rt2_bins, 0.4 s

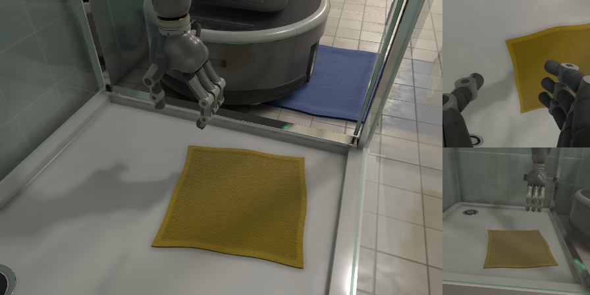R 548 64 211, 0 3 -100, 6 100 3, 95, tips 0 -66 176, 30 52 178, 0 52 178, -30 52 178. Camera 1102 353 668, -68 -25 -68, -34 94 -1

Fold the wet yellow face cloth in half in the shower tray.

0 121 131 103 133 126 121 153 128 138 128 128 116 128 128 116 128 128 116 128
